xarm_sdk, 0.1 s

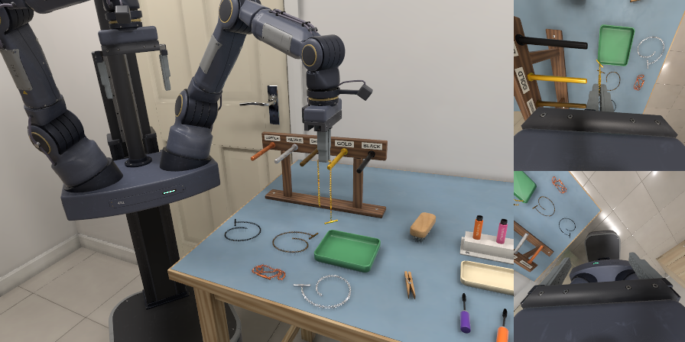R 377 18 397, 0 0 -100, 0 -100 0, 110. L 534 376 214, 0 0 -100, 62 -79 0, 2. Camera 1225 -45 512, -87 32 -37, 38 92 -8
right.set_servo_cartesian([376.9, 18.1, 396.9, 179.9, 0.1, 0.0])
right.set_gripper_position(850)
left.set_servo_cartesian([534.2, 375.9, 213.8, 179.9, 0.1, 38.2])
left.set_gripper_position(18)

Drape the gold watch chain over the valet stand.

right.set_servo_cartesian([376.8, 17.9, 397.0, 180.0, 0.1, 0.0])
left.set_servo_cartesian([534.2, 375.8, 213.9, 179.9, 0.1, 38.2])
left.set_gripper_position(4)
